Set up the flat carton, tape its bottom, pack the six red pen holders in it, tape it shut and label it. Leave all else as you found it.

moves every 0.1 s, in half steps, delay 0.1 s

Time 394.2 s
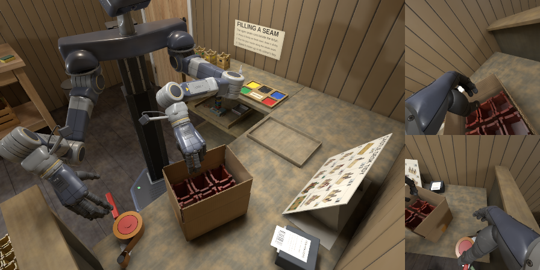C543 R421641346537586536550514415096t515488623i521606624m504607625r487607622l471605602e371652398 L485643368508598484454518587016t515468624i524438626m506438625r490460566l478461559e525618452

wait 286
Lt500501500i500499500
Lt500510502i501487501m500494501r500500502
Lt497532501i501465498m500478501r499497518l501502506
Lt500553492i500449491m499456496r497473543l499492531
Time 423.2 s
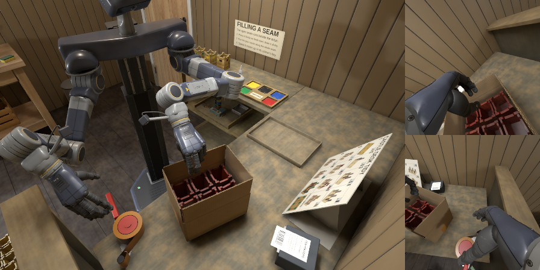C543 R421641346537586536550514415096t515488623i521606624m504607625r487607622l471605602e371652398 L485644368508598484454518587036t514479626i525425627m506431626r490460570l478462561e525618452

Lt500555483i498448483m498446487r496431543l494456545
Lt502537483i496467485m498455483r497419522l489419522
Lt499519487i497483489r500439499l492424497
Lt501506494i498493494m499488492r502474492l496454479
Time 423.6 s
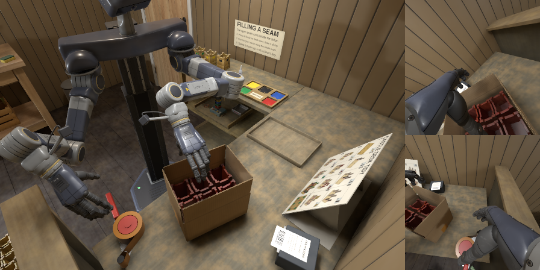C543 R421641346537586536550514415096t515488623i521606624m504607625r487607622l471605602e371652398 L485644368508598484454518587096t515533610i521374610m505374611r486382611l469391598e525618452

Lt500503496r501487493l501488489
Ll500494493
Lt500501499l500497496
hold
